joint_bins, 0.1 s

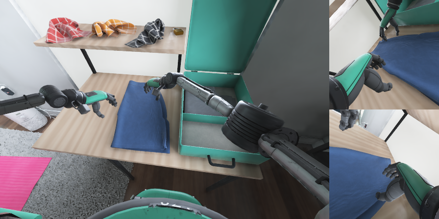R joints 67 -5 -72 37 80 -35 -29, 615 149 72, 10 16 -98, 54 82 19, 61, tips 15 9 124, 21 85 125, 4 85 125, -13 85 122, -27 88 109. L joints 74 88 -94 114 73 -26 9, 451 326 113, 7 -5 -100, -91 41 -9, 61, tips 15 -9 124, 21 -85 126, 4 -85 125, -13 -85 122, -28 -88 109. Torso joints 285. Base. Head 7 46. Camera 115 11 574, 62 9 -78, 12 -99 -1

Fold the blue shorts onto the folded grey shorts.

129 135 118 146 104 126 171 169 128 127 128 128 129 128 128 129 128 128 129 128 128 129 128 126 119 129 123 114 125 148 169 128 129 128 128 127 128 128 127 128 128 128 128 128 127 128 128 128 128 128 128 128
